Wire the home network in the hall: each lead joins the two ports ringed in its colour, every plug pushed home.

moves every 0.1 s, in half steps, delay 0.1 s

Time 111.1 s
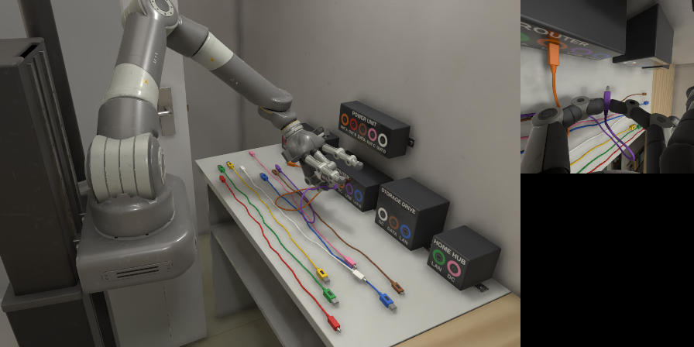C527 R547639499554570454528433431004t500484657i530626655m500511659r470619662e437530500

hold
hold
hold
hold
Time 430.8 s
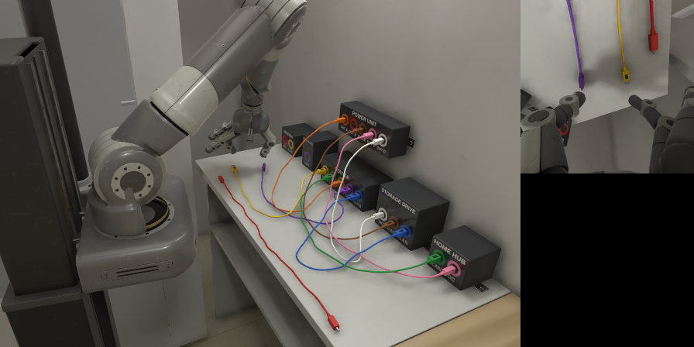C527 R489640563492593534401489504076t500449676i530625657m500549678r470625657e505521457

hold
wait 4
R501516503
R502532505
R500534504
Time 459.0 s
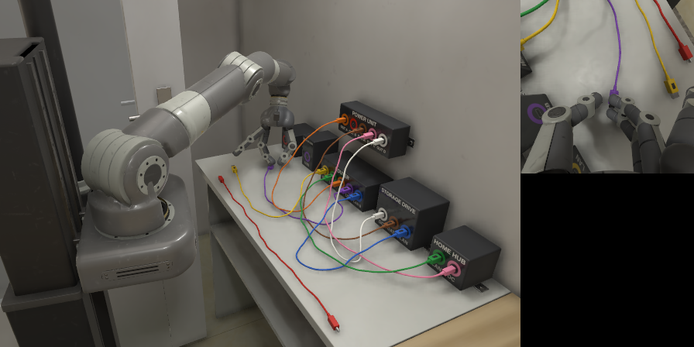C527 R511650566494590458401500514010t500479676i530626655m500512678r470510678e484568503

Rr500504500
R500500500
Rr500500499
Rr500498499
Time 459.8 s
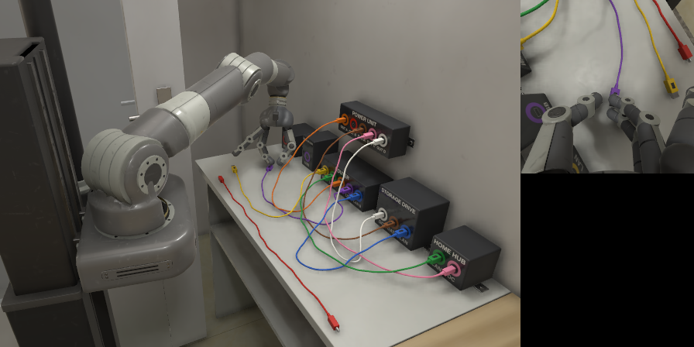C527 R511650565495592462401500514010t500479676i530626655m500512678r470510678e488561500

R498498490528506495500
R496496489530510496500e554420428
R494496489531512494500
R494498489528514495500
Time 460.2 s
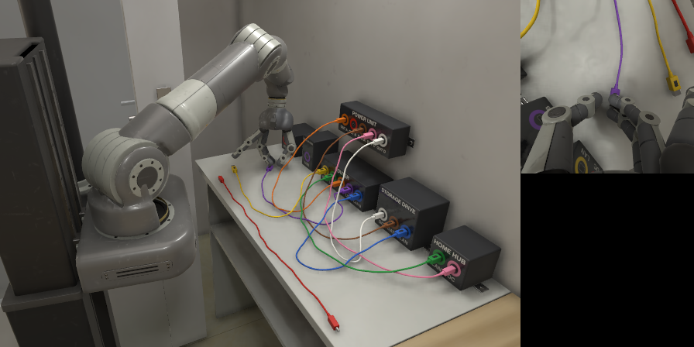C527 R511650564497599483402501521009t500479676i530626655m500512678r470510678e498543486

R494498489523514497500
R496500489516512498500
R498500490507510499500
R497500492
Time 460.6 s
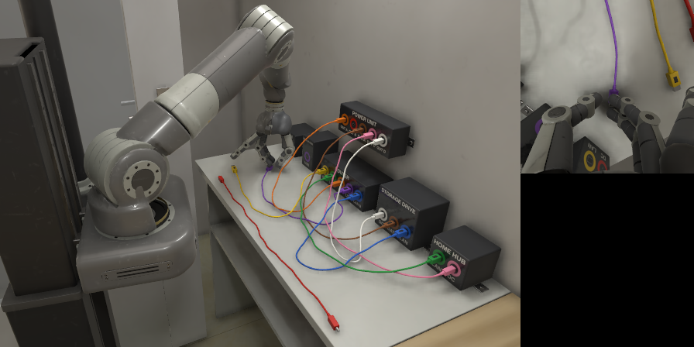C527 R509650562498600495405500530009t500479676i530626655m500512678r470510678e501535477

R499502497497502501500
R500506500495502502500
R501506503492500503500
hold
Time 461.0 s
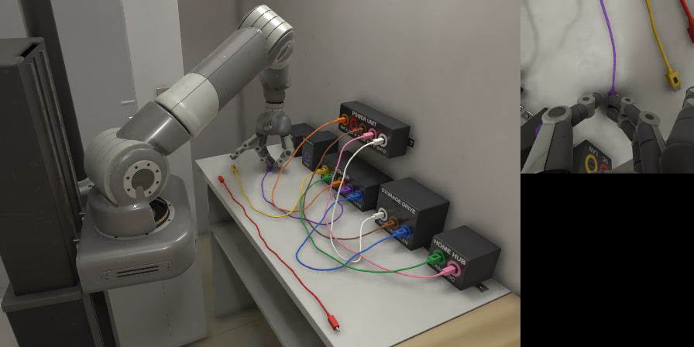C527 R509650562497600492405500531009t500479676i530626655m500512678r470510678e501537479

R500502500497500501500m500501500
hold
Rm500502500
Rm500503501
Rm500504502
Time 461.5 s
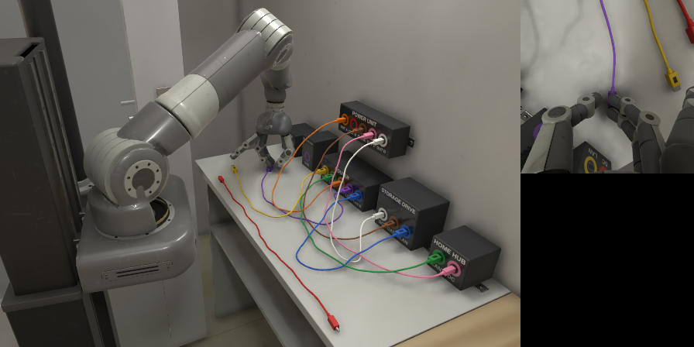C527 R509650562497600491405500531009t500479676i530626655m500512677r470510678e501538480

R502500501496500500500
R501500503492500503500m500504503
R500502504489500504500m500503502
R501500503488500503500
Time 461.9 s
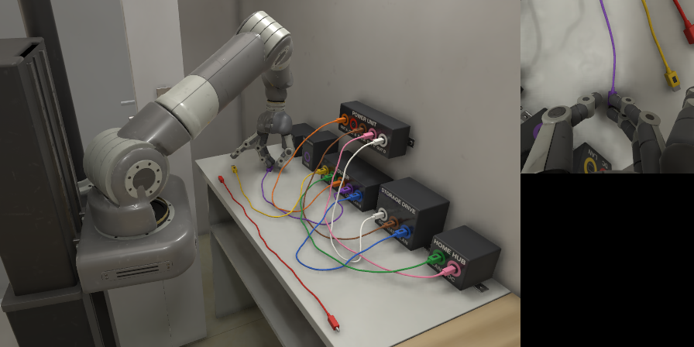C527 R509650562495599486405500531011t500479676i530626655m500513679r470510678e500541483

R500500504485500504500m500502501
R502500505485500504500m500500499
R501500503490500502500m500499498
Rm500498497r500501501
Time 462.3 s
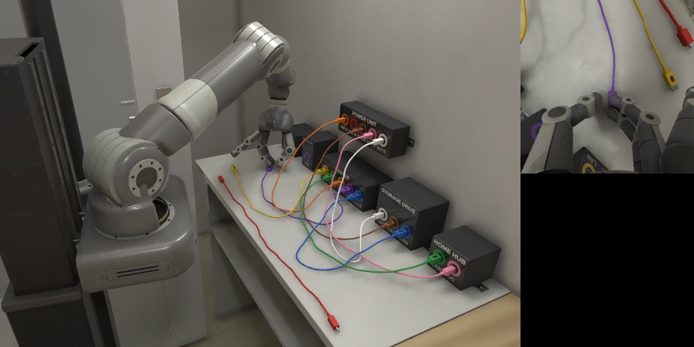C527 R510650563492597477405500531011t500479676i530626655m500513678r470510677e497546488

Rm500499499
Rm500500501r500502502
hold
hold
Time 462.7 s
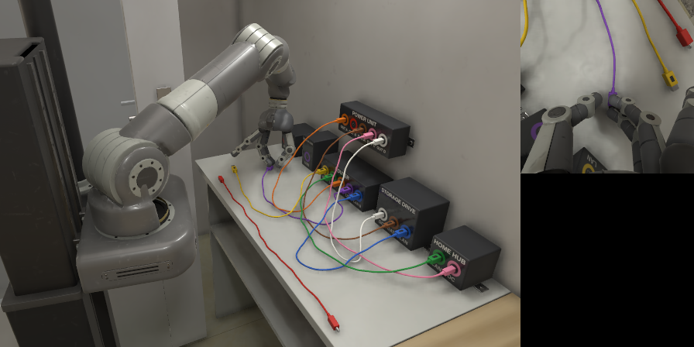C527 R510650563492597477405500531010t500479676i530626655m500512678r470511679e497546489

Rm500510500
Rm500508499r500501500
Rm500508498r500501499
Rm500508498r500500498
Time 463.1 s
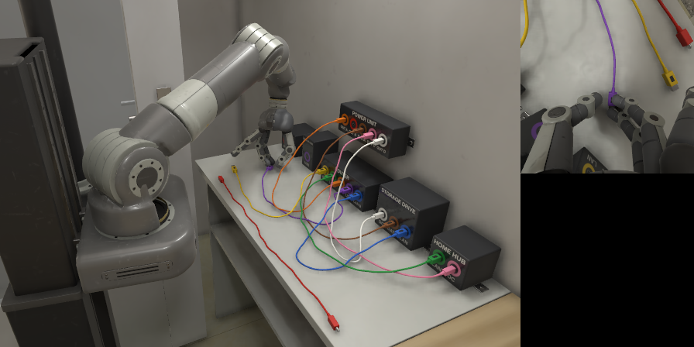C527 R510650563492597477405500531017t500479676i530626655m500520677r470511678e497546489

Rm500511500
Rm500511501
Rr500500501
Rm500504501
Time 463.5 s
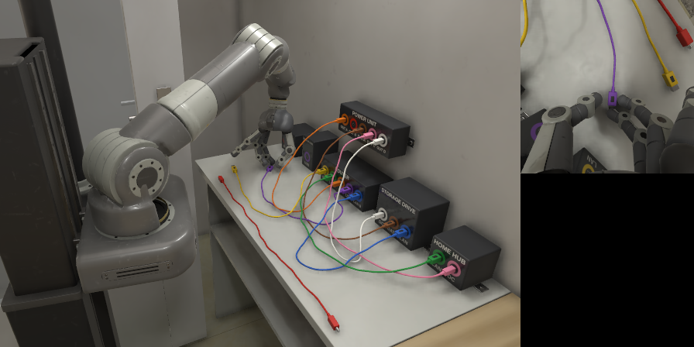C527 R510650562492597476405500531028t500479676i530626655m500531677r470511677e497547489

Rm500501501
Rr500500502
hold
hold
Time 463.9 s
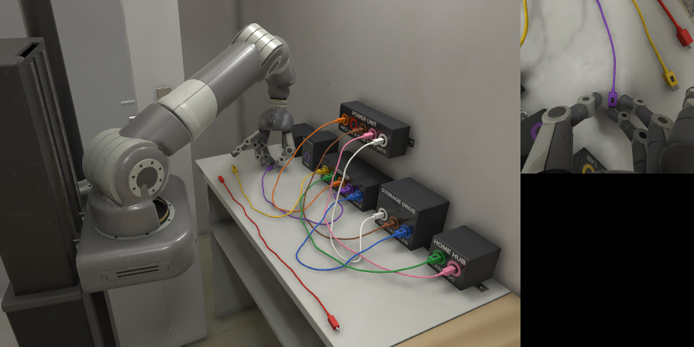C527 R510650563492597477405500531030t500479676i530626655m500532678r470510679e497547489

Rr500501500
Rr500502499
R499502497504500500500
R499502497511502496500r500502498
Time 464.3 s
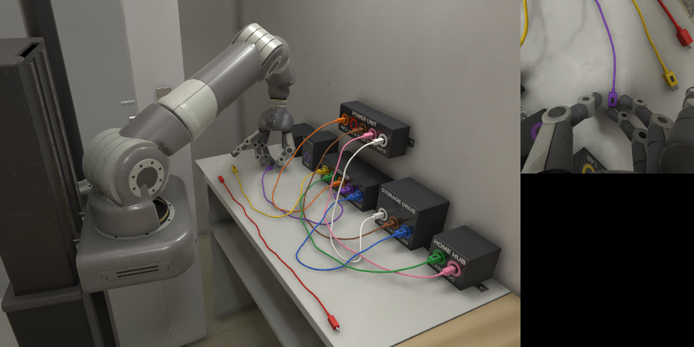C527 R509650562492597478405500531030t500479676i530626655m500532678r470510678e497546488

R498504495518502495500
R498506495524500495500r500501500
R498506495528500497500r500500502
R498506495528500497500r500498502
